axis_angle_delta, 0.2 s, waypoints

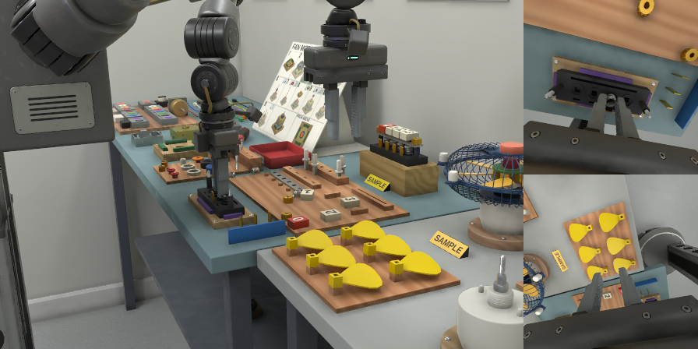R 450 -351 1074, 0 0 -100, -100 0 0, 27. L 335 -26 907, 0 0 -100, 7 -100 0, 16. Base. Camera 69 -1175 1274, 28 92 -28, 95 -30 -3

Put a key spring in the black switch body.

right position: 0.0 0.0 0.0
left position: 0.0 0.0 -0.5; gripper: 0.0
base: 0.0 0.0 0.0
